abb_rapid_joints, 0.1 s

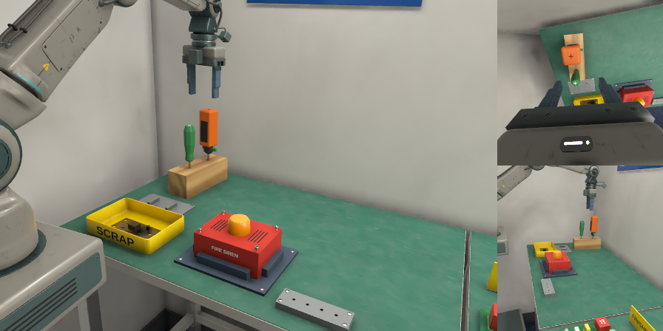R joints 8 44 10 59 -7 78 12, 697 -32 287, -1 0 -100, -19 -98 0, 70. Torso joints 548. Base. Camera -272 -551 486, 87 34 -35, 38 -93 4
MoveAbsJ [8.0,44.0,10.3,58.6,-7.1,78.5,11.7], vmax, fine, tool0;
g_MoveTo 70.4;
Set_torso [548.2];
Set_base [0.0,0.0,0.0];

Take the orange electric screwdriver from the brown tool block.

MoveAbsJ [6.4,46.4,10.0,54.9,-7.4,78.8,13.0], vmax, fine, tool0;
Set_base [0.1,0.0,0.0];
